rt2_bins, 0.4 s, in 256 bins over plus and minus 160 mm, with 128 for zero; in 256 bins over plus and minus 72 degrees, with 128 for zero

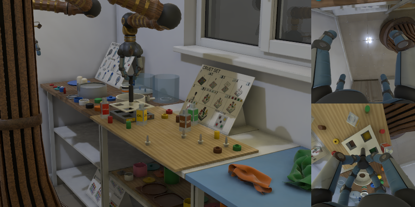R 502 41 231, 0 0 -100, -35 94 0, 30, tips 0 -26 178, 25 0 178, 0 24 178, -25 0 177. L 111 655 309, 0 0 -100, 66 -75 0, 195, tips 0 110 179, 110 0 179, 0 -110 179, -110 0 179. Base. Camera -548 -2062 698, 48 84 -25, 87 -49 0

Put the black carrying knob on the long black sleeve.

0 128 128 123 128 128 128 235 128 128 128 128 128 128 128 128 128 128 128 128 128 128 128 128 128 128 0 128 128 128 128 128 128 128 128 128 128 128 128 128 128 128
